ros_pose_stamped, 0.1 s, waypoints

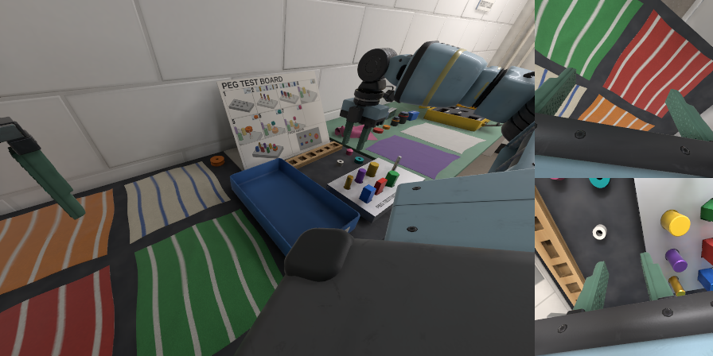R 285 -650 110, 1 0 -100, -93 36 -1, 40. L 432 -2 239, 0 0 -100, 0 100 0, 110. Base. Head -54 37. Camera 198 -71 371, 46 -65 -60, -81 -58 0
right_pose: {position: {x: 0.2851, y: -0.6501, z: 0.1105}, orientation: {x: -0.566, y: 0.824, z: -0.001, w: 0.003}}
right_gripper: {position: 0.0404}
left_pose: {position: {x: 0.4324, y: -0.0018, z: 0.2388}, orientation: {x: -0.001, y: 1.000, z: 0.000, w: 0.000}}
left_gripper: {position: 0.1100}
base: {forward: 0.0000, left: 0.0000, turn_left: 0.000}
head: {pan: -0.951, tilt: 0.649}

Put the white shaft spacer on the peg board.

right_pose: {position: {x: 0.3063, y: -0.6810, z: 0.0965}, orientation: {x: -0.567, y: 0.824, z: -0.008, w: 0.001}}
left_pose: {position: {x: 0.4324, y: -0.0017, z: 0.2391}, orientation: {x: -0.001, y: 1.000, z: 0.000, w: 0.000}}
head: {pan: -0.949, tilt: 0.650}
